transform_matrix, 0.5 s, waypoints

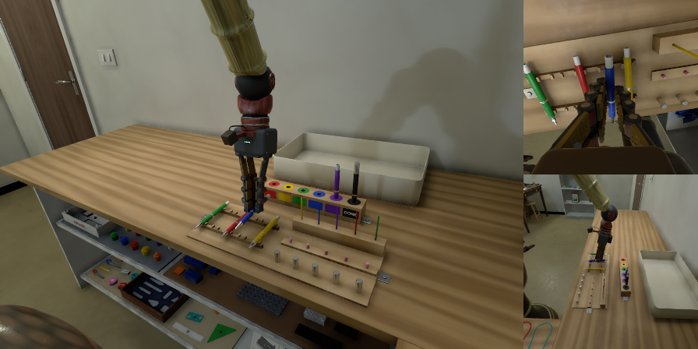R 639 15 72, -21 -1 -98, -28 -96 7, 11. Base. Camera 100 -235 436, 83 35 -44, 36 -93 -7
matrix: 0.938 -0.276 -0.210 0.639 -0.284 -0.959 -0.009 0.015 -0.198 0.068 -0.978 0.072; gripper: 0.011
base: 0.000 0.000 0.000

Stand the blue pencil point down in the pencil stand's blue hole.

matrix: 0.792 -0.593 0.146 0.686 -0.514 -0.776 -0.366 -0.024 0.330 0.215 -0.919 0.111; gripper: 0.000
